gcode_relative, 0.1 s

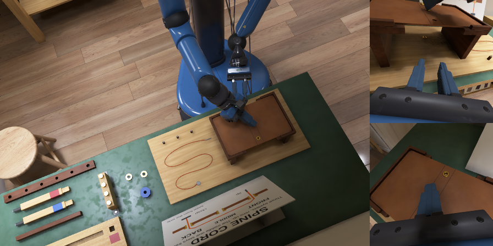R 581 -108 134, 58 48 -65, 64 -77 0, 0. L 439 -84 57, 88 -33 -35, -35 -94 0, 28. Base. Camera 997 -394 1375, -38 5 -92, 36 93 -10

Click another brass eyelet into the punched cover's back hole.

T1 G91 G1 X0.5 Y-0.2 Z-3.4
